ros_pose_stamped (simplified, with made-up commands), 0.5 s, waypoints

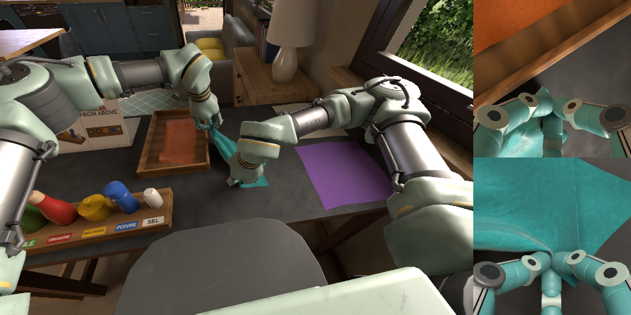R 411 -78 29, 31 10 -95, -95 0 -31, 2, tips 0 -10 147, 8 3 146, -8 4 146. L 607 -7 95, 31 -9 -95, 95 2 31, 2, tips 0 9 145, 8 -3 146, -8 -4 146. Base. Head -10 48. Camera 104 -14 478, 65 -12 -75, -17 -98 0
right_pose: {position: {x: 0.4112, y: -0.0777, z: 0.0288}, orientation: {x: -0.702, y: 0.693, z: -0.078, w: 0.146}}
right_gripper: {position: 0.0024}
right_thumb: {thumb_x: 0.0000, thumb_y: -0.0102, thumb_z: 0.1468}
right_index: {index_x: 0.0078, index_y: 0.0031, index_z: 0.1458}
right_middle: {middle_x: -0.0081, middle_y: 0.0039, middle_z: 0.1462}
left_pose: {position: {x: 0.6072, y: -0.0067, z: 0.0953}, orientation: {x: 0.694, y: 0.701, z: 0.080, w: 0.143}}
left_gripper: {position: 0.0015}
left_thumb: {thumb_x: 0.0000, thumb_y: 0.0087, thumb_z: 0.1454}
left_index: {index_x: 0.0075, index_y: -0.0033, index_z: 0.1460}
left_middle: {middle_x: -0.0084, middle_y: -0.0041, middle_z: 0.1459}
base: {forward: 0.0000, left: 0.0000, turn_left: 0.000}
head: {pan: -0.175, tilt: 0.839}

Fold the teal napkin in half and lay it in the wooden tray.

right_pose: {position: {x: 0.4111, y: -0.0780, z: 0.0288}, orientation: {x: -0.702, y: 0.693, z: -0.078, w: 0.146}}
right_gripper: {position: 0.0000}
right_thumb: {thumb_x: 0.0000, thumb_y: -0.0094, thumb_z: 0.1465}
right_index: {index_x: 0.0042, index_y: 0.0025, index_z: 0.1442}
right_middle: {middle_x: -0.0042, middle_y: 0.0021, middle_z: 0.1444}
left_pose: {position: {x: 0.6071, y: 0.0029, z: 0.0777}, orientation: {x: 0.697, y: 0.699, z: 0.077, w: 0.141}}
left_gripper: {position: 0.0000}
left_thumb: {thumb_x: 0.0000, thumb_y: 0.0074, thumb_z: 0.1448}
left_index: {index_x: 0.0037, index_y: -0.0022, index_z: 0.1443}
left_middle: {middle_x: -0.0042, middle_y: -0.0025, middle_z: 0.1440}
base: {forward: -0.0004, left: 0.0001, turn_left: 0.000}
head: {pan: -0.176, tilt: 0.839}
